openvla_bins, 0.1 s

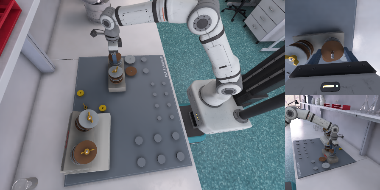R -164 -231 752, -10 45 89, -13 -89 44, 75. Base. Camera 710, 10 -45 -89

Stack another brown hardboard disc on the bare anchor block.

128 129 130 128 128 128 204 128 128 128
